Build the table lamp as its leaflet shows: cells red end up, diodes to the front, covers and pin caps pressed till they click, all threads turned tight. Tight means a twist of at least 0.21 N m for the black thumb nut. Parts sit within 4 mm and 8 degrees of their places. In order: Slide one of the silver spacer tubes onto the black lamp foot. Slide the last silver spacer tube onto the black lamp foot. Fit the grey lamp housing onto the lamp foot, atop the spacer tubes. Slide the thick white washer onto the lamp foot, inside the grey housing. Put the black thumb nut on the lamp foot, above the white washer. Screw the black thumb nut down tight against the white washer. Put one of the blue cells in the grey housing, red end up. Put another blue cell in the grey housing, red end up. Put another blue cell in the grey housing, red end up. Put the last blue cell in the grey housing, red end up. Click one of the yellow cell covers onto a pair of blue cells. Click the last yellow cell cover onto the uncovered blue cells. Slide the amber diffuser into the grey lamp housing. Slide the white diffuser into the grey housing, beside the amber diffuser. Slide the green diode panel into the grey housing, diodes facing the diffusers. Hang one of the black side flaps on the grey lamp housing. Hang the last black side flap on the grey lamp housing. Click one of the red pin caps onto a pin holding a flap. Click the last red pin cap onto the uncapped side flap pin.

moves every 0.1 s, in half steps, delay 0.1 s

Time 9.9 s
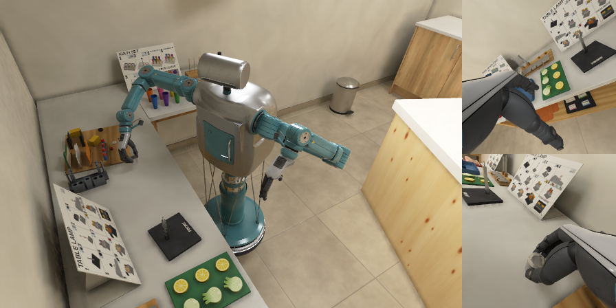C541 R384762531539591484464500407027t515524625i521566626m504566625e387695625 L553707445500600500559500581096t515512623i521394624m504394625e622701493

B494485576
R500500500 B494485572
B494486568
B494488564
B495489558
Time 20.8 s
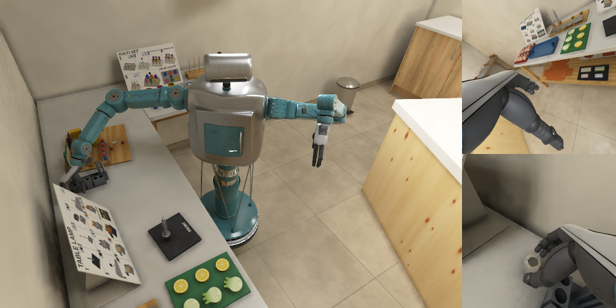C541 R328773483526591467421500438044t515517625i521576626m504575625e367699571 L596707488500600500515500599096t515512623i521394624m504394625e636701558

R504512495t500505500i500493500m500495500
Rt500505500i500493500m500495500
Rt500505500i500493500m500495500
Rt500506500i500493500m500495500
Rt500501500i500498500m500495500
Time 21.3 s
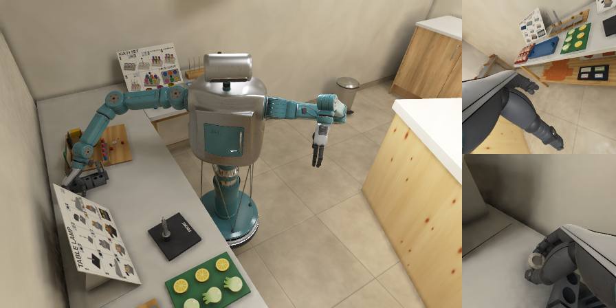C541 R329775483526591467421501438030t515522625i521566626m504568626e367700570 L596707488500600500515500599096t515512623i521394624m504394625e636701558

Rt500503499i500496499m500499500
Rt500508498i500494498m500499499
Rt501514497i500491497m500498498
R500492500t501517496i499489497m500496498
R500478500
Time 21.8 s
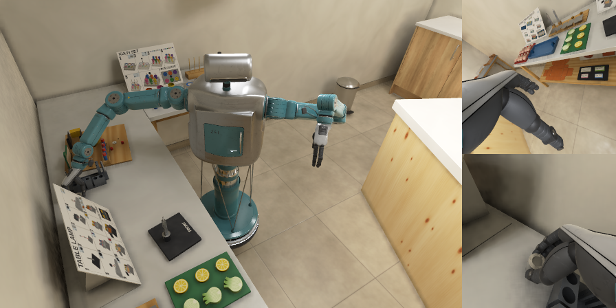C541 R329775483526591467421501438027t514523625i522564626m504567625e367700571 L596707488500600500515500599096t515512623i521394624m504394625e636701558

R506456496497500501500t502515497i499490497
R519436493
R539422482
R567418469
R591422458501498498500
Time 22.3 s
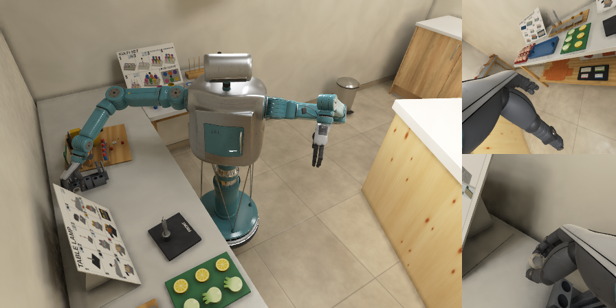C541 R335760480526591466421499438026t514524625i521564626m504566625e367694576 L596706488500600500515500599096t515512623i521394624m504394625e636701558

R605430453
R613442450
R616454447
R619460444
R622466443
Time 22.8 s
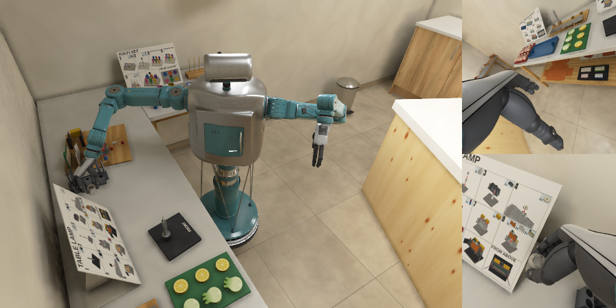C541 R363744467526591467422500438026t514524625i521564626m504566625e367695570 L596707488500600500515500599096t515512623i521394624m504394625e636701558

R621468445500498500500e508510423
R621470445e514508414
R621468445
R621470445
R621470445
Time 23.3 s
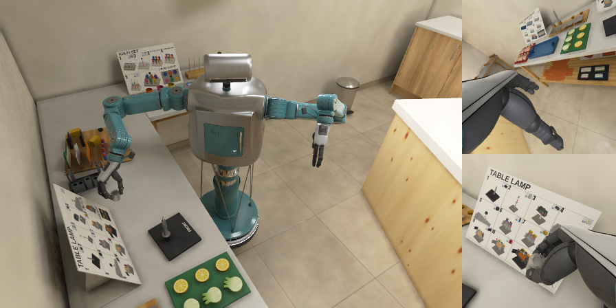C541 R395736452526591467422500437026t514524625i521564626m504566625e371699547 L596706488500600500515500599096t515512623i521394624m504394625e636701558

R621468445500498500500t503515497
R621470445e558494399
R617470445
R608476450
R596484458
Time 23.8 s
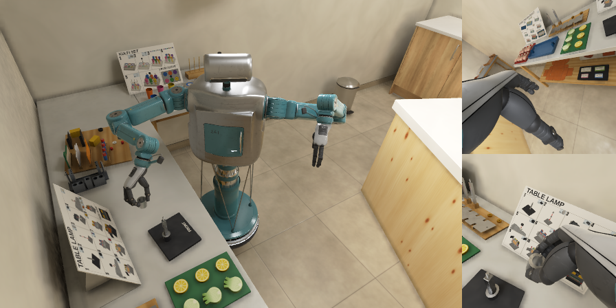C541 R430727435527591468423500437026t515524625i521564626m504566625e387698520 L596707488500600500515500599096t515512623i521394624m504394625e636701558

R574498467
R551518479498498499500
R527530488
R511530496
R503522499
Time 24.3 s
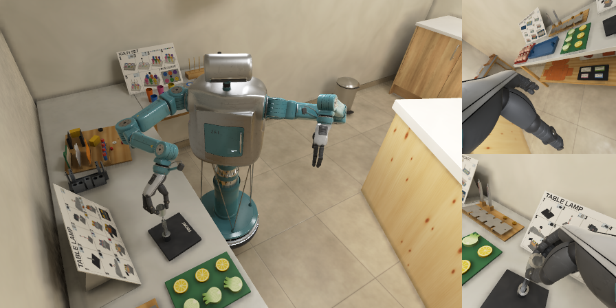C541 R442731430527591467423500436026t515524625i521564626m504566625e396701512 L596707488500600500515500599096t515512623i521394624m504394625e636701558

hold
hold
hold
R500504500e500494500
R500508500
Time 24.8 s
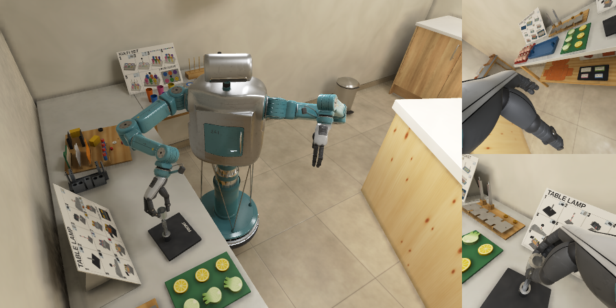C541 R442733430527590467423500436026t515524625i521564626m504566625e396701513 L596706488500600500515500599096t515512623i521394624m504394625e636701558

R500510500502500501500
R500512500
R501512498
R498512499
R500510500
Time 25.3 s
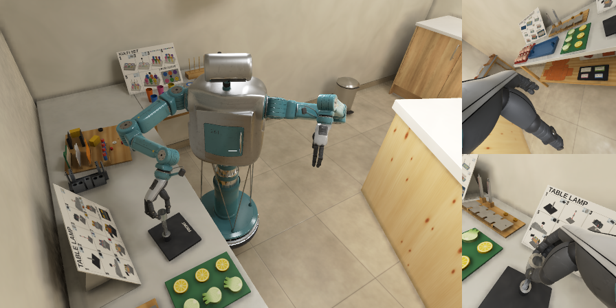C541 R442736430527591468423500436026t515524625i521564626m504566625e396702513 L596707488500600500515500599096t515512623i521394624m504394625e636701558

R500510500503500499500
R501510498
R501510498
R500512500
R499512502
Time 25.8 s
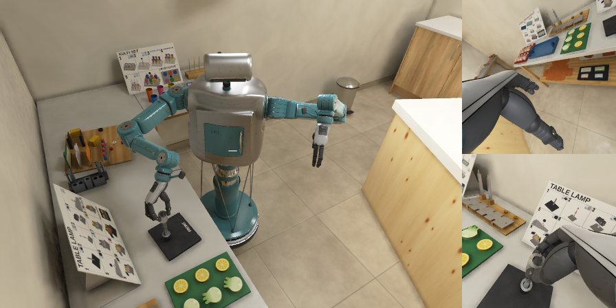C541 R442739429527591469423501436026t515524625i521564626m504566625e397703513 L596707488500600500515500599096t515512623i521394624m504394625e636701558

R497512501
R500510500
hold
hold
R500500500
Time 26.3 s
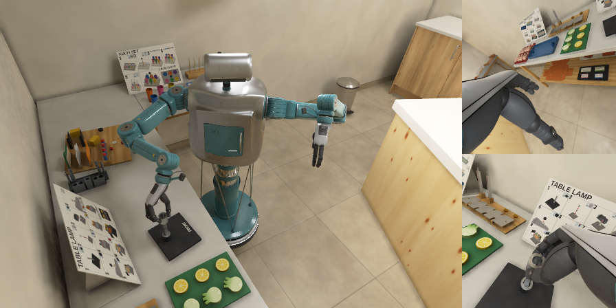C541 R442741430527591469423501436026t515524625i521564626m504566625e397704513 L596707488500600500515500599096t515512623i521394624m504394625e636701558

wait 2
R500510500
R500526500
R500548500
R500564500e503526503
R500570500e503526503
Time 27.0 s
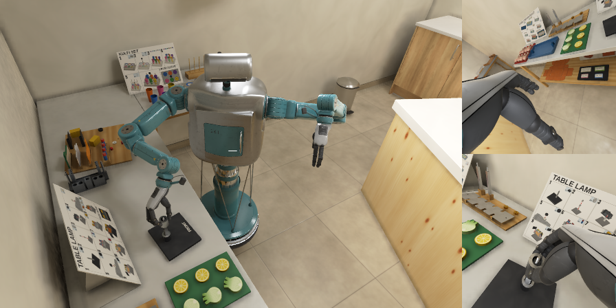C541 R442750430527591469423501436026t515524625i521564626m504566625e397709513 L596707488500600500515500599096t515512623i521394624m504394625e636701558

R499570502
R499556502
R499538502
R500520500
R500508500
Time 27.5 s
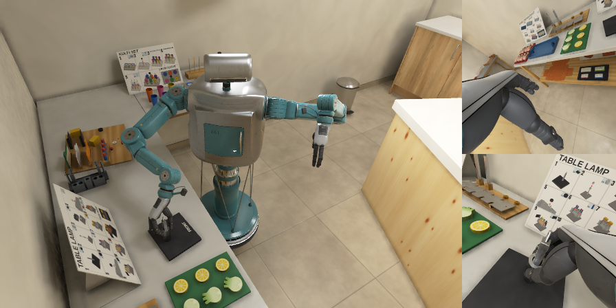C541 R442763430527591469423501436026t516524625i521565626m504566625e398714514 L596707488500600500515500599096t515512623i521394624m504394625e636701558

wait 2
R500500500t500510498i500493498m500497499
R500498500t500502500i500498500m500499500
Rt500499500i500501500m500501500
R500494500t500499500i500502500m500502500
R500482500t500498500i500502500m500502500
R500470500t500498500i500502500m500503500
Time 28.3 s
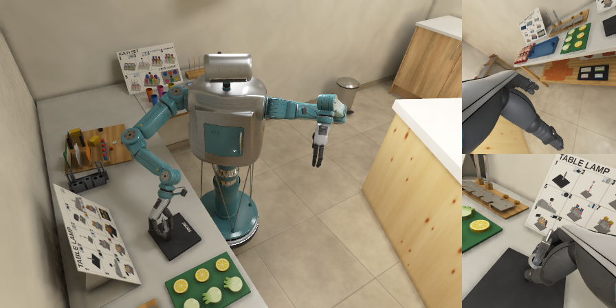C541 R442762430527591469423501436030t515522625i521567626m504568625e398714514 L596707488500600500515500599096t515512623i521394624m504394625e636701558

R497456503499498502500t500494500i500508500m500507500
R488450508499496502500t500491499i500513499m500511500e480470506
R463456523503488503500t500494499i500511499m500509500
R438470540506478505500
R414488555508468506500
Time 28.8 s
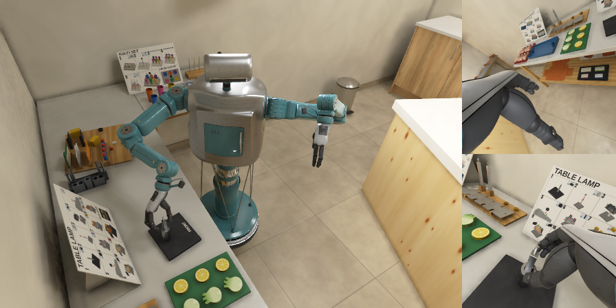C541 R437751433527592472427500431049t515514624i521579625m504579625e389707520 L596707488500600500515500599096t515512623i521394624m504394625e636701558

R398500566507462508500
R391506572507460510500e423474608
R390506573507458510500e436468609
R392506574506458511500e450470607
R391506572506460511500i500499500e462470599
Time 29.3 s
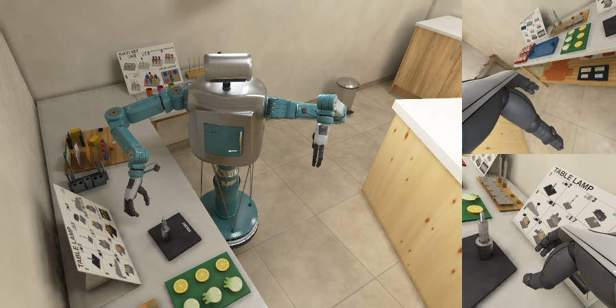C541 R410752452527596487456500410050t515514624i521580625m504580625e371701548 L596707488500600500515500599096t515512623i521394624m504394625e636701558

R391508572506460511500
R390508573503458512500
R391508576502458514500
R392508574501458513500
R392508574501458512500
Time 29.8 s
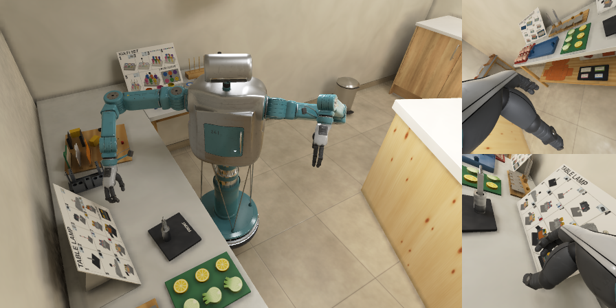C541 R378754475517599499495500400050t515514624i521579625m504580625e367695570 L596707488500600500515500599096t515512623i521394624m504394625e636701558

R392508574501458513500
R395508573499458513500
R397508572499460513500
R404508567497462512500
R413508562498466510500
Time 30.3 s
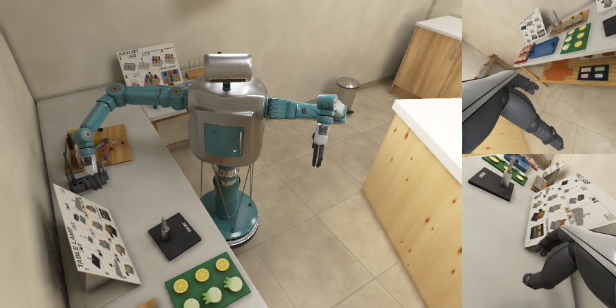C541 R352756492507600502528500404050t515514624i521579625m504580625e367693578 L596707488500600500515500599096t515512623i521394624m504394625e636701558

R433506547499474508500
R452504533498480505500
R462504527498484505500
R467504525499486506500
R480502515
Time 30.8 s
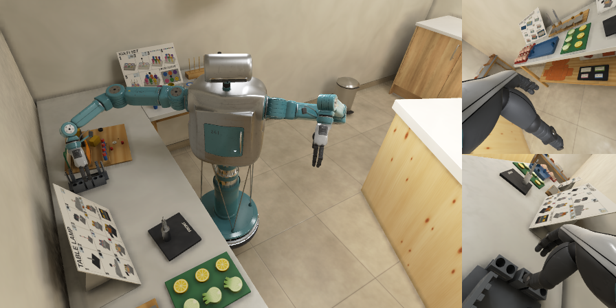C541 R336757504500600500548500412050t515514624i521579625m504580625e367694575 L596707488500600500515500599096t515512623i521394624m504394625e636701558

R491500505
R497500501500500500500
R500500500
hold
R500506500t500505500i500495500m500495500
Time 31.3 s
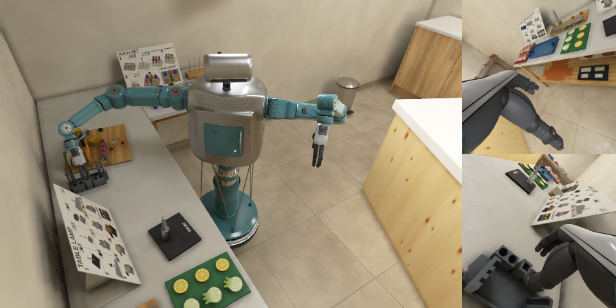C541 R335757505500600500549500413050t515514624i521579625m504580625e367694575 L596707488500600500515500599096t515512623i521394624m504394625e636701558

R499518497
R499528497i500495500m500495500
R499534497t500504500i500496500m500495500
R500534500i500496500m500495500
R500532500t500503500i500496500m500495500
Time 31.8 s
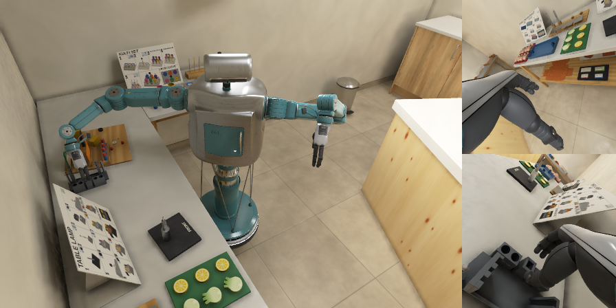C541 R335763504500600500549500413038t515519624i521573625m504573625e367696573 L596707488500600500515500599096t515512623i521394624m504394625e636701558

R500526500t500503500i500496500m500495500
R500518500t500504500i500496500m500495500
R500510500i500496500m500495500
R500504500t500504500i500496500m500495500
Rt500503500i500496500m501500500
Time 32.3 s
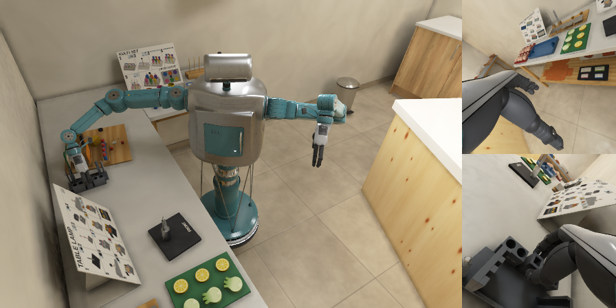C541 R335768504500600500549500413026t515524624i521566625m504566626e367698571 L596707488500600500515500599096t515512623i521394624m504394625e636701558

Rt500504500i500496500m500501500
Rt500499500i499500500m500499500
Rt500507499i499495499m500495499
Rt501516496i499489497m500492498
R500498500t502523493i500485495m500491497
R500484500
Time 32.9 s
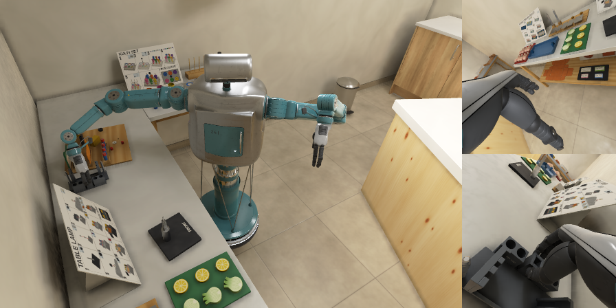C541 R335768504500600500549500413022t515527624i521564625m504564626e367698571 L596707488500600500515500599096t515512623i521394624m504394625e636701558

R505468498t502523493i500485495m501491497
R524452485500508500500
R545440468500516500500t502524492
R570436451502526501500
R591442438502534501500
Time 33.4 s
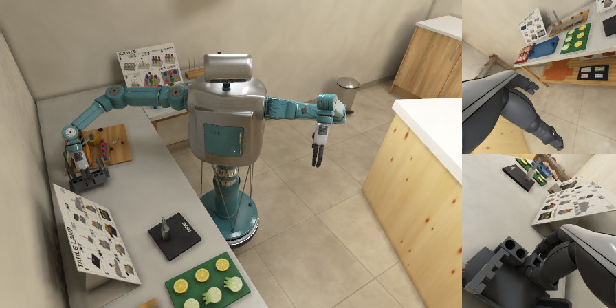C541 R341758500500600500542500409021t515526624i522562625m505563625e367693578 L596706488500600500515500599096t515512623i521394624m504394625e636701558

R604446430500538500500
R607448428501540498500
R610448427501540498500
R610450427501540498500
R608450426501542498500e498508427
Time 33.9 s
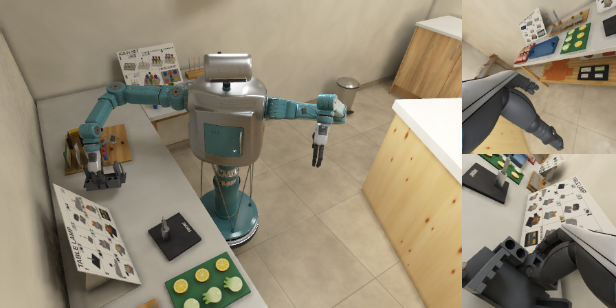C541 R369744481500600502509502400021t515527624i522562625m505563626e366693574 L596707488500600500515500599096t515512623i521394624m504394625e636701558

R606450425501542498500e505508410
R606446425500542500500e514506390
R609452428503542499500e527504376
R607450428503540499500e543496366
R607450428501540498500e560488362
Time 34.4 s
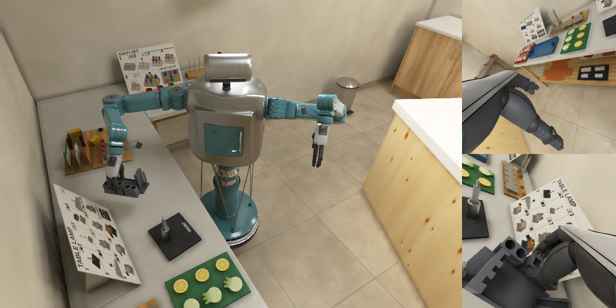C541 R397731461501600503471503404021t515527624i522562625m505563626e372694544 L596706488500600500515500599096t515512623i521394624m504394625e636701558

R609450428500540500500e577482363
R610450427500540500500e590474372
R609454428503540499500e605468383
R606462429503538499500e619468396
R599476435500536500500e622474414
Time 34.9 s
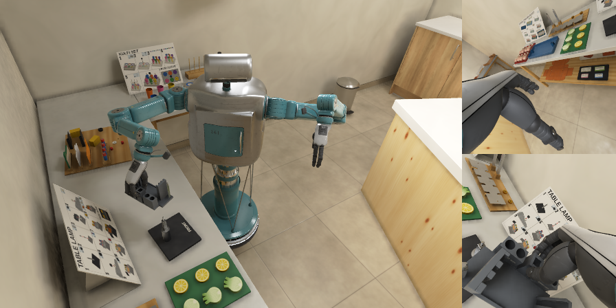C541 R425719441503600503438504421021t515527624i522562625m505563626e397687511 L596707488500600500515500599096t515512623i521394624m504394625e636701558

R586496445500530500500e613484434
R559522461500520500500e580502459
R532540477498512499500e542516479
R513542491
R503530497
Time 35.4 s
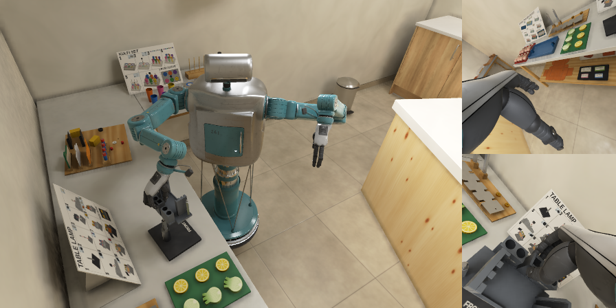C541 R442724430503600503423504436021t515527624i522562625m505563626e414688501 L596706488500600500515500599096t515512623i521394624m504394625e636701558

R502516501
Rt503524492
hold
hold
R500500500503502499500
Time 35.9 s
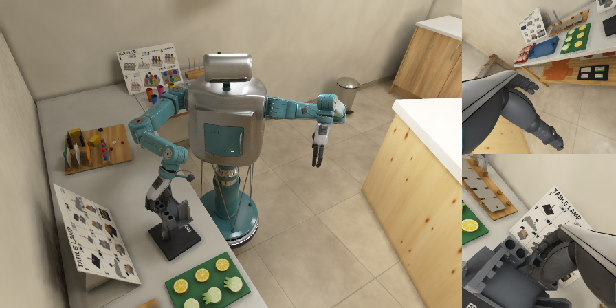C541 R442726430503600502424504436021t516526624i522562625m505563626e414689502 L596707488500600500515500599096t515512623i521394624m504394625e636701558

R500506500
R501508498502502501500
R499510497
R498510499502502501500
R498510499504502502500
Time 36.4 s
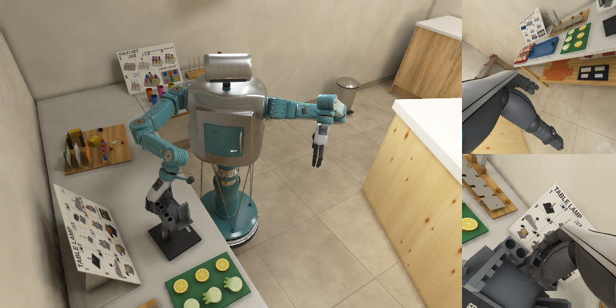C541 R442728430503600503423505437021t516526624i522562625m505563626e415691501 L596707488500600500515500599096t515512623i521394624m504394625e636701558

R501508498
R501508498
R500510500502502501500
R498510499
R500510500
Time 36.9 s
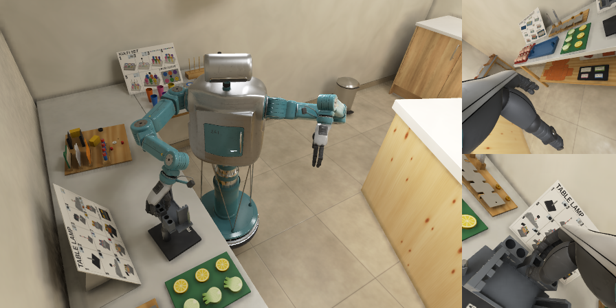C541 R442731429502600505421505438021t516526624i522562625m505563626e417692501 L596707488500600500515500599096t515512623i521394624m504394625e636701558

R500510500
R500510500
hold
hold
hold
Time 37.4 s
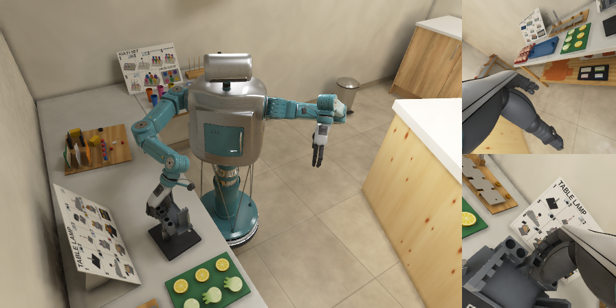C541 R442734429502600506421505438021t516526624i522562625m505563626e416693501 L596707488500600500515500599096t515512623i521394624m504394625e636701558

R500508500
R500522500
R499532502501498498500
R499534502
R500536500
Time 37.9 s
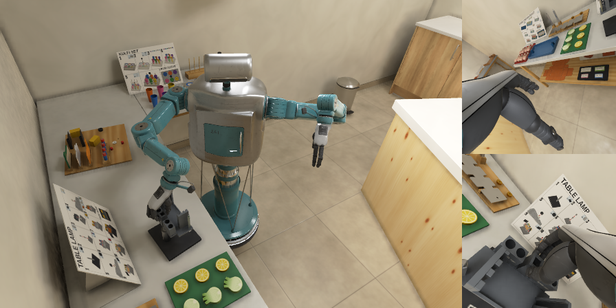C541 R441739429502600506422505438021t516526624i522562625m505563626e416696501 L596707488500600500515500599096t515512623i521394624m504394625e636701558

R502536501
R502530501e499508502
R500520500
R500510500
hold
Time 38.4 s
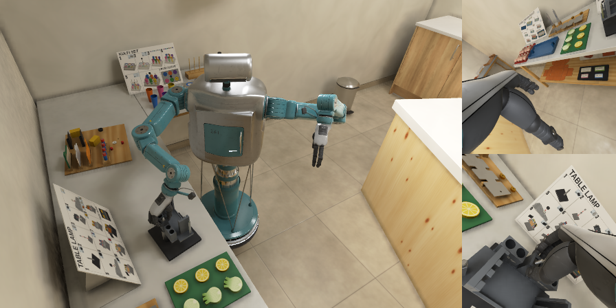C541 R442747429502600506422505438021t516526624i522562625m505563626e416699501 L596706488500600500515500599096t515512623i521394624m504394625e636701558

hold
Rt502519495i499490497m500494498
Rt500507498i500497499m500498499
R500496500t500499500i500501500m500501500
R500494500t500499500i500501500m500501500
R499480502t500498500i500502500m500502500
R499468502t500498500i500502500m500502500
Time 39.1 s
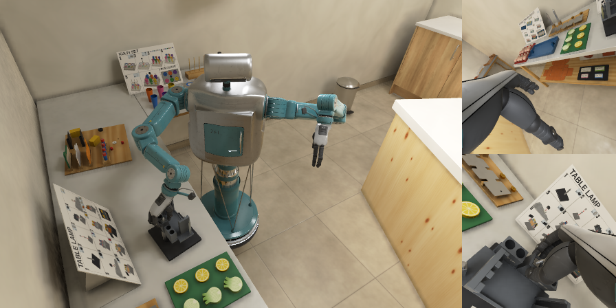C541 R442746429502600506422506438025t516524625i522564625m505565626e416698501 L596707488500600500515500599096t515512623i521394624m504394625e636701558

R500466500t500495500i500506500m500507500
R501472498t500491500i500511500m500512500
R500484500t499494500
Ri499507500
hold
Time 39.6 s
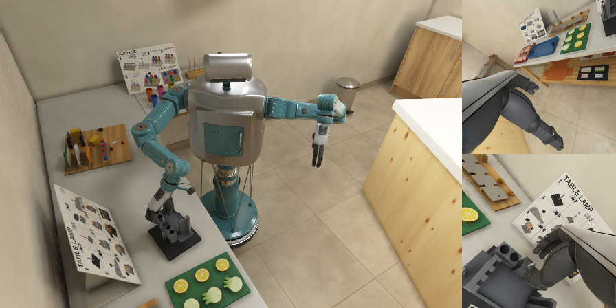C541 R442740429503600506422506438044t516517625i522575625m505576626e416696501 L596707488500600500515500599096t515512623i521394624m504394625e636701558

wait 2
Rt500499500i500502500m500499499
Rt500493501i499509502m500489495
Rt500483501i497519501m500474479
Rt500476499i495523499m501468460
Rt500478498i495519497m502479460
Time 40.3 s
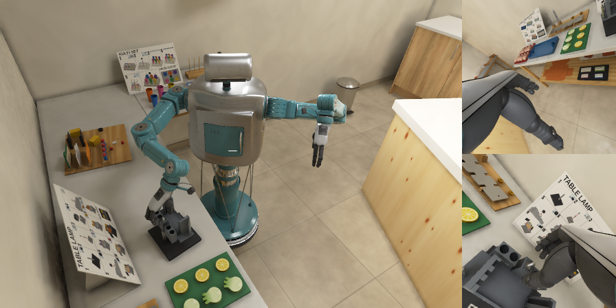C541 R442740429503600506422506438054t515506626i519590627m504559613e416696501 L596707488500600500515500599096t515512623i521394624m504394625e636701558

Ri497511497m501491473
Rm501499487
Rm500499494
Rm500500496
R499492502499498502500t500509501i500494501
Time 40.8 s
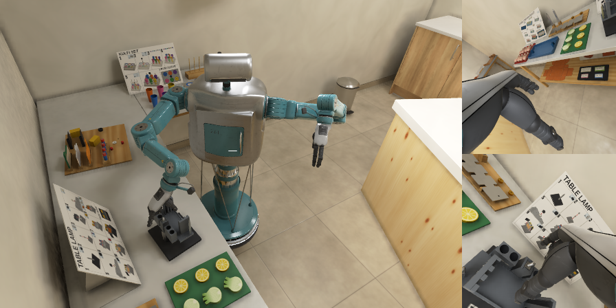C541 R442740429503600506422506438071t515488623i515605624m506544576e416696501 L596707488500600500515500599096t515512623i521394624m504394625e636701558

R497478503t500515501i500489501
R485466515497494501500t500515499i500488501
R468462536498488499500t500511494i500491499
R446468561500482500500t500511488i500490491
R425484580500476500500t501511484i500488484e388496568
